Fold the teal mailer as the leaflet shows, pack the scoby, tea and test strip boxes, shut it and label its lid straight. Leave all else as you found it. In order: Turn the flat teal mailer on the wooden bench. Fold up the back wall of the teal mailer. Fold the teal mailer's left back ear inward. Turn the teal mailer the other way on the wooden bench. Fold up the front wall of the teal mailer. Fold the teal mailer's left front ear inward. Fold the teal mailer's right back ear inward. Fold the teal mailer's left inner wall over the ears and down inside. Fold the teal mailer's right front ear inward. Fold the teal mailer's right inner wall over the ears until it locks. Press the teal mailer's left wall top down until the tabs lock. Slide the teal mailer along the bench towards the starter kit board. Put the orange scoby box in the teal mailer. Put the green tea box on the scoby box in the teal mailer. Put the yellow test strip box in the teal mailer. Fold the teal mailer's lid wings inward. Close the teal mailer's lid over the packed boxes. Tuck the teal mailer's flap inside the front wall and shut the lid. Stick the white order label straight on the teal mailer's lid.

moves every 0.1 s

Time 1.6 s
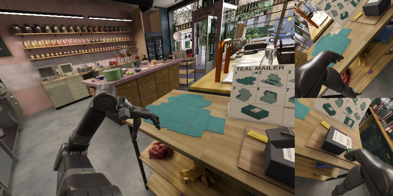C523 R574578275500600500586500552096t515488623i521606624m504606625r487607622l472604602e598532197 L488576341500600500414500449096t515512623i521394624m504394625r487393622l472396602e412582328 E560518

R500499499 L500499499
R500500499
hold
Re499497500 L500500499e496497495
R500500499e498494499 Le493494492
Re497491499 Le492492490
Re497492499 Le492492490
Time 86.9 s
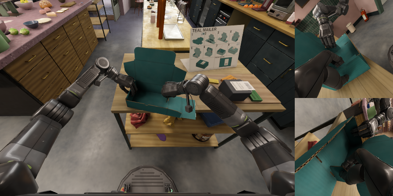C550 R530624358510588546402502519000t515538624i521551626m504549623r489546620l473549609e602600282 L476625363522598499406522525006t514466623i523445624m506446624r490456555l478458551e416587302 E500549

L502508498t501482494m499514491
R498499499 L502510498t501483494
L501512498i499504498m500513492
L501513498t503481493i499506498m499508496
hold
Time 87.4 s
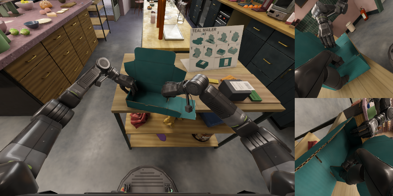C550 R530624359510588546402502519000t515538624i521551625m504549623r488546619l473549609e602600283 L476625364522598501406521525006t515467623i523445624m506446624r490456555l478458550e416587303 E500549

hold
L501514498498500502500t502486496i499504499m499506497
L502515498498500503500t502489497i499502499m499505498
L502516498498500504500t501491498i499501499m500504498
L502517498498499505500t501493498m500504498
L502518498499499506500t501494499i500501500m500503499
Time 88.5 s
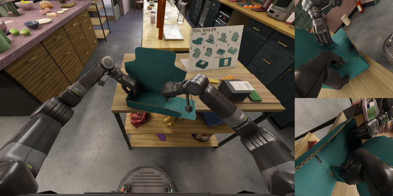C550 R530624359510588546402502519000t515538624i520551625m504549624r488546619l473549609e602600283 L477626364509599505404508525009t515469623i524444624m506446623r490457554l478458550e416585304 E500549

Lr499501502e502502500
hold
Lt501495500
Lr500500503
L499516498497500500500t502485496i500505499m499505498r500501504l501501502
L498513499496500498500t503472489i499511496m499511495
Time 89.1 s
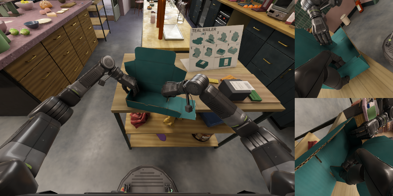C550 R530623359510588546402502519000t515538624i520551625m504549623r488546619l473549609e602600283 L477626364509599505404508526009t515469624i523445624m506446623r490457554l478459551e416585304 E500549

L498510499496500496500t505463483i498514494m499515492l500500501
L498508499496500496500t505464483r500500502l500499499
L498506499495499495500t505463482i497513494m499515492
L498503500495499495500
L498501500495499494500
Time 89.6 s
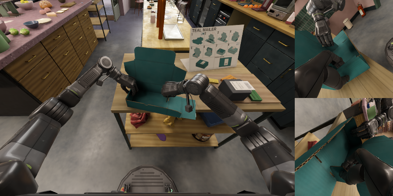C550 R530623358510588546402502519000t515538624i520551625m504549623r488546619l473549609e602600283 L477625363516599502405515526005t515468623i522448623m506449623r490456556l478458551e415585303 E500549

L498499500496499494500r500501500
Rt498517494i499485494m500498499r500499500 L499498500496499495500
Rt501500500i500500501m500499500r500499500 L499498499497499496500
Rt500499500i500501500m500501500r500501500l500501500 L500499499
Rt500499500i500502500m500502500r500502500l500502500
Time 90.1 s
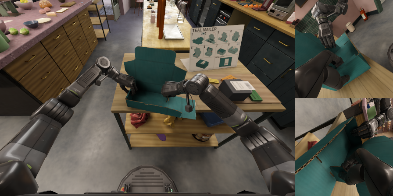C550 R530623358510588546402502518000t515536624i520552626m504549624r488546620l473549609e602600282 L476625363522598500406521526004t515468623i522449623m507449624r490456557l478458551e416586302 E500549

Rt499499500i500502500m500503500r500503500l500503500
Rt500499500i500503500m500503500r500503500l500504500 Lm498514490
Rt501493499i500512500m500510500r500508500l500511500
Rt501486499i500516500m500514501r500519502l499515500
Rt501487500m500515502l500516500
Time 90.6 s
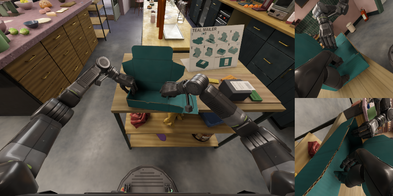C550 R530623358510588546402502518019t515528624i520563626m504560624r488557620l472561609e602600282 L477624363522597499406522525003t516466623i522447623m506448624r490456556l478458551e416586302 E500549

Rt500494501r500511501l500511500
Rr500505500
Rt500501500r500503500 Lt504466483m499515490
Ri501500500l500501500
R500498499
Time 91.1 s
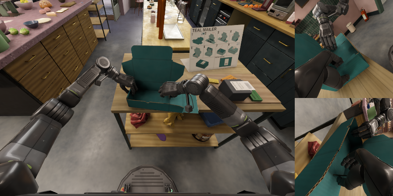C550 R530623358510588546402502518033t515521624i521570626m504570625r488570621l472572609e602600282 L477625363523597499406522525003t516466623i522447623m506448624r490456556l478458551e416586302 E500549

hold
hold
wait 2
R501491499t500495500i500506500m500506500r500506500l500506500
R502479497t500489500i500512500m500512500r500512500l500512500
R504466496499501500500t500484500i500516500m500516500r500514500l500516500
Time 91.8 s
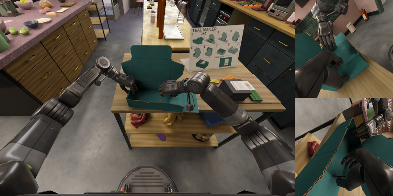C550 R530620358510588546402502518045t515516624i521576626m504576625r488576621l472579610e603599283 L477625363523597499406522525003t516466623i522447624m506448624r490456555l478458551e416586302 E500549

R504458494498503500500t500483500i500517499m500517500r500516500l500515498 Lt503467484m499516490
R502461494497508501500t501500500i500500499m501500500r499500500l500499500
R497474494495514502500t501500500i499500500m501500500r500501500l500499500
R493487495493518503500t500496500i500504500m500504500r500505500l500504499
R492495495493519503500t500487500i500513500m499513500r500513500l501509497
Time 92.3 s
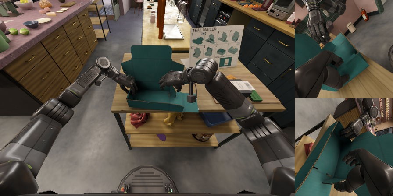C550 R530605355515592537406501534068t515505625i521588626m505587626r487588622l472590609e601594289 L477625363523597499406522525003t516466623i522447624m506449624r490456555l478458551e416586302 E500549

R491499495493519504500t500490500i500511500r500511500l501508497
R491501494493519504500m500506500l500506498
R490501494492519503500
R489501493492519503500
R489501493493519503500
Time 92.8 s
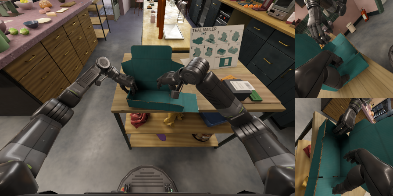C550 R526606352518596520422502562089t515495625i521599626m504598626r487599622l473597606e594596292 L477625363523597499406522525003t516466623i522447624m506449624r490456555l478458551e416586302 E500549

R489501492493519503500
R489500492493519503500
R488500492492520503500
R487500492492519503500
R486500492493519503500
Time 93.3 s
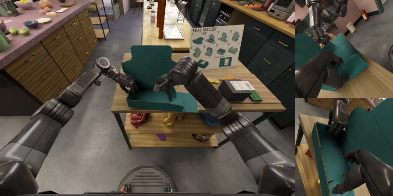C550 R520607348517599501446508584089t515495625i521599626m504598626r487599622l473597606e584598296 L477625363523597499406522525003t516466623i522447624m506448624r490456555l478458551e416586302 E500549

R485499492493519503500 Lt502467484m499516489
R485499492493519503500e481497509
R484499492493519503500e488489511
R484499492493519503500e492484513
R483498491493519504500e491484514
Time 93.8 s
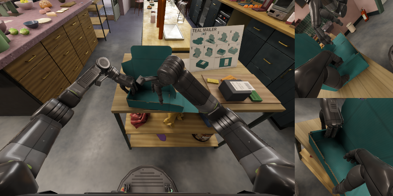C550 R512607343509598485475517595089t515495625i521599626m504598626r487599622l473597606e576596301 L477625363523597499406522525003t516466623i522447623m506449624r490456555l478458551e416586302 E500549

R482498492492519504500e488486513
R485498494494515503500e488490509
R492498496
R498499498
hold
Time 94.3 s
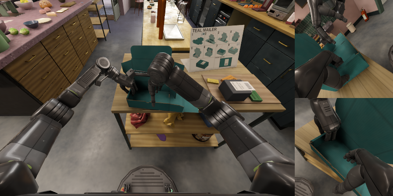C550 R507607341502597476494524597089t515495625i521599626m504598626r487599622l473597606e573592304 L477625363523597499406522525003t516466623i522447623m506449624r490456555l478458551e416586302 E500549

hold
hold
Rt500499500i501502500m500502500r500493500l499500500
Rt500496499i502505499m501504499r500465492l501481504
Rt500494499i502506499m502506500r502446470l505452493
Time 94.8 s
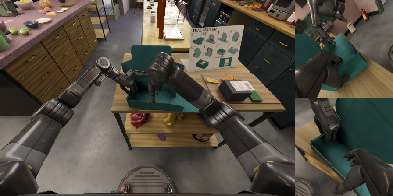C550 R507607341502597476494524597095t515492624i522602625m505601625r487573617l473583610e572592304 L477625363523597499406522525003t516466623i522447624m506449624r490456555l478458551e416586302 E500549

Rt500495499m502506500r503455454l507445467
Rt500497499r502480456l504468454
Rr501496476l501491466 Lt501467485m499517489
Rl500500487
Rr500500498l501500497
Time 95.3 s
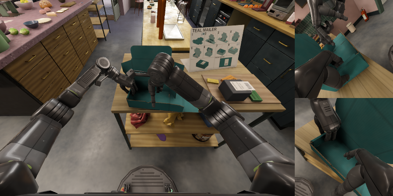C550 R507607341502597476494524597096t515488623i523606624m506606625r490540568l478538563e572592304 L477625363523597499406522525003t515466623i522447624m505449624r490456555l478458551e416586302 E500549

Rr500500498l501500498 L501500499499500501500t500472487i499510495m499515490
L502502500t500475489i499509496m500513491
Rl500500498 L502503500500500502500t499477491i499507497m499512492
L501505500t499479492i498506497
L500506499t499480493i499505498m499511493
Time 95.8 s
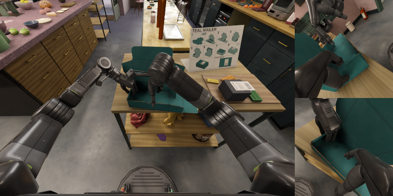C550 R507607341502597476494524597096t515488623i523606624m506606625r490540566l479538561e572592304 L477625364521598500405520525004t515467624i523447623m508449623r490456555l478458551e417586303 E500549

Rl500501499 L500507499t499480493m497512492
L500509499498500500500t499481493
L501510499i499504498m499510493
L501511499m501508495
Lt502479492i498505498m500506497
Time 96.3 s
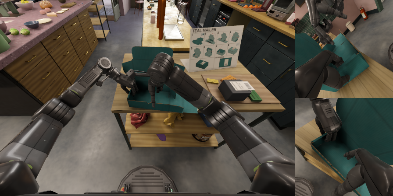C550 R507607341502597476494524597096t515488623i523606624m506606625r490540566l478539560e573592305 L477626364521598501405520525005t516468624i523447623m506449623r490456555l478458551e417586303 E500549

hold
hold
L501512499t501482494i499504498m500506497
L501514499498499502500t500486496i500502499m501504498
L502515498498499503500t500489497i500501500m501503499
L501516498498499504500t500491497i500501500m500502499
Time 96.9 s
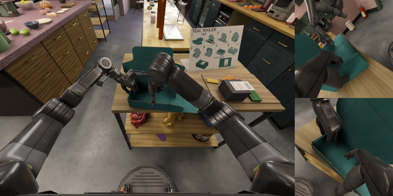C550 R507607341502597476494524597096t515488623i523606624m506606625r490540566l478539560e572592305 L478626365519598502405518525005t516468624i523446624m506448624r490456555l478458551e417586304 E500549

L501517498498500505500t500492498i500501500m500501499
L500518498498500507500t499493498i500499500
L500518498498499508500m500501500
L500518498499499507500t499494499
L500517498498500505500
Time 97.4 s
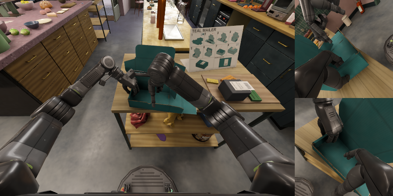C550 R507607341502597476494524597096t515488623i523606624m506606625r490540566l478539560e572592305 L478626365510599505404509525006t517467623i523445624m506447624r490457554l478458551e417585304 E500549

Lt499495499m500501500
hold
hold
L499514498497498500500t500498500r500500502
L499511498497497500500t500499500m499500500r500500501
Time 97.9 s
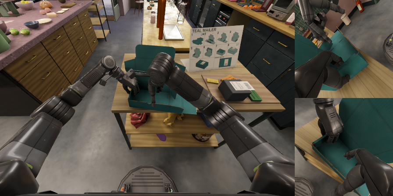C550 R507607341502597476494524597096t515488623i523606624m506606625r490540566l478539560e572592305 L478626365509599505403508524007t517468624i523445624m506447624r490457553l478458551e417585304 E500549

L499508498496496499500t500501500i500499500m500499500
L498505498497496499500t500501500i500498500m500498500
L498502498497496498500t500502500i500497500m500497500
L498500498498496498500t500502500i500496500m500497500
L499497498498496498500t500509500i500490501m500487501r500500504l501502502
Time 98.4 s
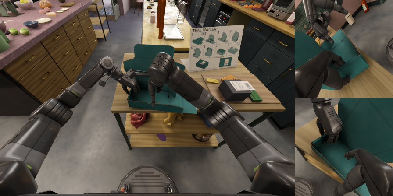C550 R507607341502597476494524597096t515488623i523606624m506606625r490540566l478539560e572592304 L478626363511599503402511518015t516472624i523441624m506443624r490457554l478458551e415586302 E500549

L499495498499496498500t499511500i501487501m500484501r500504506l500501503
Lt499508500i501489501r500502507l501502505
Lt499502500m500494500r500501507l500500504
Lr500500505l501500502
L501499499t500498500r500500505l500500502
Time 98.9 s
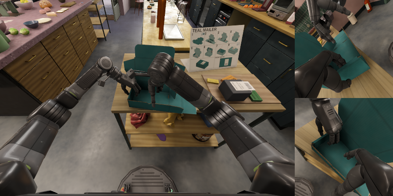C550 R507607341502597476494524597096t515488623i523606624m506606625r490540566l478539560e572592304 L478625363513599502402512515037t515480624i524428625m506428625r490460563l478460557e414586301 E500549

hold
R508499497501497500500e513497499 L500496500500500502500t500505500i500494500m500494500r500500504l500500502
R521499492503490501500e536491495 L499489501500499504500t500511500i500488500m500488500r500500504
R532498487506484503500e556485488 L499479501501499506500t500512500i500488500m500488500l501500501
R538498485507481503500e561488480 L501470499501500506500r500500499l501501501
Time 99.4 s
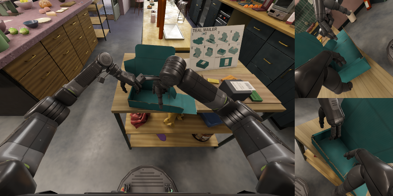C550 R515607338503598482479519596096t515488623i523606624m506606625r490540566l478539560e584589302 L477619364508600503401507514059t515490624i524416625m506416625r490460568l479460559e414584302 E500549

R539498485507481503500e556494473 L505467497501500506500
R538499486506481503500 L511467495500500506500r500500498
R537499487506481503500 L524475494499499504500
R537499489506480503500e544499460 L540489493e521492511
R537499489506480503500e541496458 L550504492498498500500
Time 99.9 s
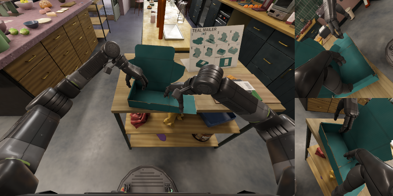C550 R533606333502600493448507585096t515488623i523606624m506606625r490540566l478539560e609587287 L488609362501600502401501514062t515492624i524415625m506415625r490460566l479461560e418577307 E500549

R537499488507480503500 L551513491498498499500
R536501485507481502500 L539526490498498499500
R535502483506481502500 L521540490
R534503480505480502500 L505546488
R534504479505480501500 L497542484
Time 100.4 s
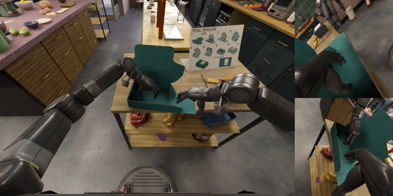C550 R551608325498600504422496563096t515488623i523606624m506606625r490540566l478539560e628578263 L501626357501600500401501511062t515492624i524415625m506415625r490460566l479461560e426585307 E500549

R532504479506481501500 L495527479
R529504481505482501500 L495512476
R522503486504487501500 L496502477
R511501493502493500500 L497499480
L497500484
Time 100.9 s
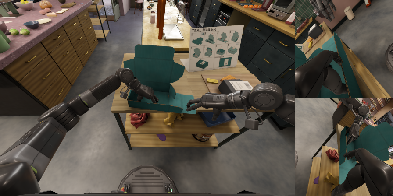C550 R562609319495599510411491544096t515488623i523606624m506606625r490540566l478539560e636563247 L499631347502600500401502511062t515492624i524415625m506415625r490460566l479461560e419591301 E500549

L496500486
L497500488
R499499499500500500500
L500499505e502496504
L502499520e512492510
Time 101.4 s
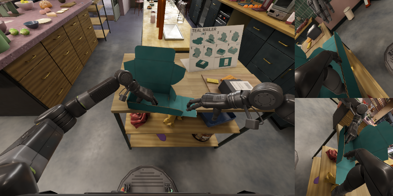C550 R562609319495599510411491544096t515488623i523606624m506606625r490540566l478539560e637563247 L499631345502600500401502511062t515492624i524415625m506415625r490460566l479461560e417592300 E500549

L504499530
L504500534
L502505527500500501500
L499511515501500503500
R498499499 L498512504501500503500
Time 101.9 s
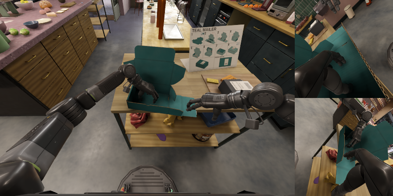C550 R562609319495599510411491544096t515488623i523606624m506606625r490540566l478539560e636564247 L501633357500600500401500512063t516492624i524415625m506415625r490460566l479461560e426588305 E500549

L497509500
L497509500500499502500
hold
Lt499500500
Lm500499501
Lt499499501
R499499502
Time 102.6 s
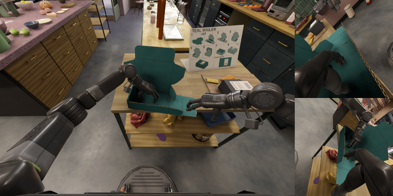C550 R562609320495599510411491544096t515488623i523606624m506606625r490540566l478539560e636564248 L501633358500600500401500511062t515492624i524415625m507415625r490460566l479461560e427588306 E500549

R498499502
hold
Lm499499502
hold
Lt498499500
Ri501501500 L496509500m499498502
Rt517511503i501507497m500504500r500500501
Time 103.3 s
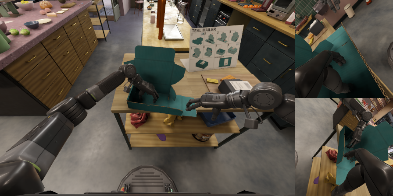C550 R561609320495599510411491544096t516488623i524606624m506606625r490540566l478539560e636564248 L501632358500600501401500511062t515492625i524415625m506415625r490460566l479461560e427588306 E500549

Rt546536498i502520490m500516497r500500516l500499504 Lt498499499
Rt558566481i502530481m499530490r496526548l497508529 L497509500500500502500i500500501
Rt537584461i502530476m498537481r493577546l487543543
Rt497579456m498524485r493597514l479573525 Lt500501500m499497501
Rm499511491r497571486l485568497 Lt501501500m499497501
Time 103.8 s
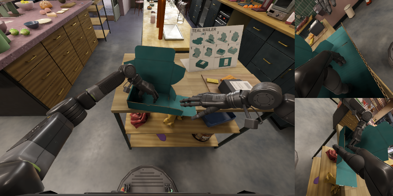C550 R561609320495599510411491544038t572590581i526639602m504647608r483626613l461596603e636564248 L501632358500600501401500512062t514492624i524415626m506415626r490460566l479461560e427588306 E500549

Rt483520489i501503496m500507493l495531489 Li500500499
Rt491505500i501498502m500497503r500509492l500509493 Lt501500500
Rt493495508i502492508m500455521r501477513l501495503 L497509500
Rt488487514i503483513m500404505r505423512l507459511
Rt480482514i502477514m501402456r507401473l516427488
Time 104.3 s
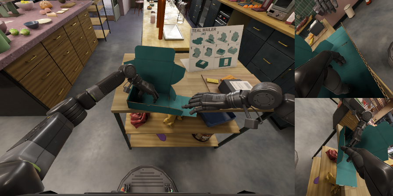C550 R561609320495599510411491544000t555589589i529624615m504572620r486582620l464585604e636564248 L501633358500600501401500512062t514492624i524414625m506415625r490460566l479461560e427588306 E500549

Rt476486509i501484509m502444439r505432444l515436459
Rt481494503i500493503r502478448l515471455 Lt501500500
Rt488495501i500498500l504497476 Lm499497502
Rt489495500i501498500m500500496l500499494 Lt501500501m499496502
R498501502t497493495i501501499l500500497
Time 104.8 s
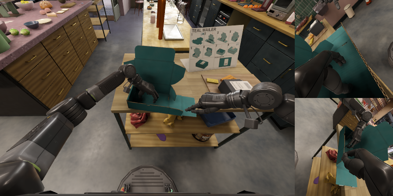C550 R561609320495599510411491544000t534583597i528607624m506540564r490538559l478536557e636564248 L501632358500600501401500512062t514492625i524414625m506415625r490460566l479461560e427588306 E500549

R496508503501500500500t498495494i501502498l500501497 Lt502500501i500500501
R494517504502501501500t500498499i501503498 L498509500499500502500
R492525505504502501500t499499500i501503498 Lt502500500
R491529506505502501500t499499500i501503498 L499509500500501502500t501498499i500502499m500501500
R491528506505502500500t499498499i501504497 L499509500500501502500t500491499i500505499m500505499r500500497l500500498
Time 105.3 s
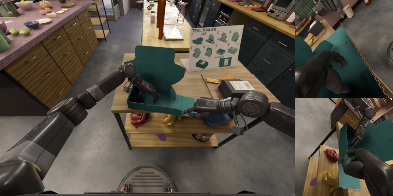C550 R558619322494599516412488545000t533579595i528606624m506540564r490538559l478538555e635568249 L501632358500600501401500513062t516492624i524415625m506416625r490460566l479461560e427588306 E500549

R492523507504502500500i501504497 Lt501482499i499509500m500508499
R496513513503504501500i500504497 Lt500485499i499506500m500505499r500500497l501500497
R498504521502506502500i500504497 Lt500492499i499504500m500501500r500500497
R495499527502509503500i500504497 Lt500501500i500502500m500497501r500500497l501499497
R489497529502511503500i501504497 Lt500505501i500501501m500496501r500500497
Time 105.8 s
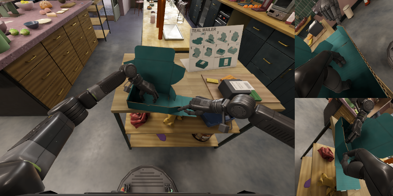C550 R556624331493598521417483553000t533578594i528605624m506540564r490538559l478538555e632577252 L501633358500600501401500513048t516481624i524417625m506420625r490460561l479460555e428588306 E500549

R480497527500511502500i501505496 Lt500506501r500499498
R473496523497509500500i500506496 Lt500507500i500499500m500496500l500499499
R471494518491505497500i499505496 Lt499507500r500499500l500500501
R474492513486500494500i499505496 Lr500500502
R477491507483496492500i500503498 Lt499506501l500501502
